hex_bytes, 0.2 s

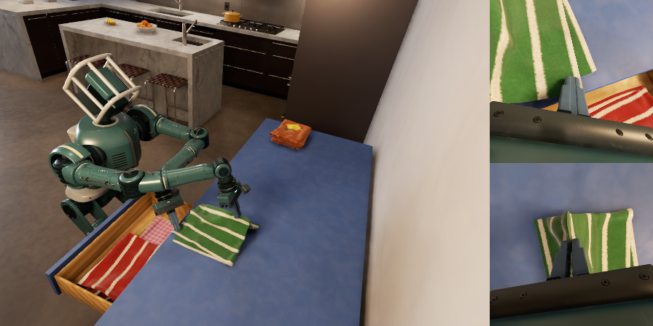R 49 804 800, 34 93 -13, -37 0 -93, 5. L -186 904 804, 44 71 -55, -78 1 -62, 0. Base. Camera 1761, 6 57 82, 100 -10 0

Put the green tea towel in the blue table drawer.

800800800800800800F0483A867839800800800FFF800800800
